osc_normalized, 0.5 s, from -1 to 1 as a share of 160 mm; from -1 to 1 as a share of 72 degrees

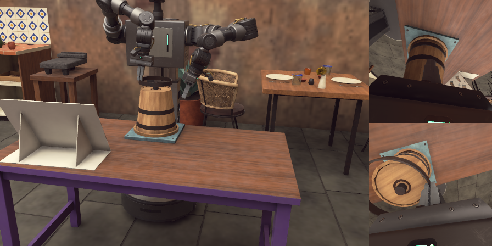R 476 12 1026, 0 -13 -99, -4 -99 13, 2. L 483 241 951, -1 -38 -93, 100 -2 0, 0. Base. Camera 2126 506 1380, -93 -15 -33, -16 99 2

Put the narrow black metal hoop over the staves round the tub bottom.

[-0.006, 0.015, -0.011, 0.001, 0.002, 0.011, 0.99, -0.001, 0.003, -0.008, 0.000, 0.000, 0.000, 1.00, 0.000, 0.000, 0.000]
